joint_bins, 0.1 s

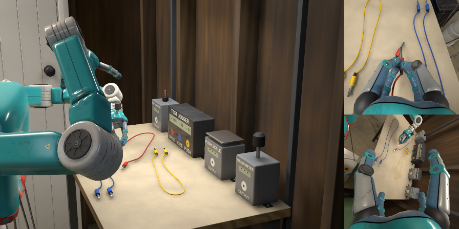R joints 84 55 -17 127 105 -82 104, 322 -81 396, 25 74 -62, 97 -18 18, 126, tips 0 -73 123, 72 0 123, 0 72 123, -72 0 123. L joints 26 75 -21 99 -61 75 -113, 425 338 75, 4 -71 -70, -67 -54 51, 3, tips 0 2 120, 6 0 123, 0 -15 122, -14 0 121. Torso joints 382. Base. Camera 294 -1260 632, 19 94 -27, 98 -20 0

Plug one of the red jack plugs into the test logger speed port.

128 128 128 128 128 128 128 255 128 128 128 128 128 128 128 128 128 128 128 128 122 132 132 130 127 118 137 0 128 128 128 128 128 128 128 128 128 128 128 128 128 128 128 128
